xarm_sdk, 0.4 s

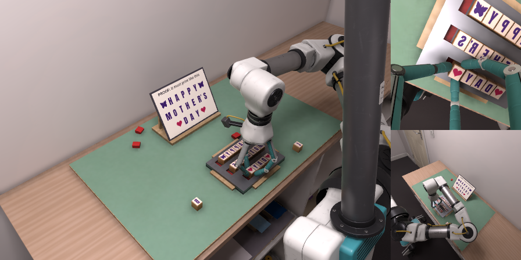R 385 -119 41, 3 -2 -100, -2 -100 2, 19, tips 0 -13 197, 15 7 199, -17 8 199. Base. Camera 17 447 780, 54 -52 -66, -69 -72 0
arm.set_servo_cartesian([384.9, -119.0, 41.4, 178.6, -1.6, -0.9])
arm.set_gripper_position(94)
arm.move_thumb(0.0, -13.0, 197.4)
arm.move_index(15.2, 7.3, 198.9)
arm.move_middle(-16.6, 7.7, 198.8)
base.move(0.0, 0.0, 0.0)

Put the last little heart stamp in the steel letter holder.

arm.set_servo_cartesian([384.6, -121.3, 39.1, 178.7, -1.5, -0.8])
arm.set_gripper_position(22)
arm.move_thumb(0.0, -7.8, 196.0)
arm.move_index(1.1, 2.2, 193.9)
arm.move_middle(-2.0, 4.1, 194.7)
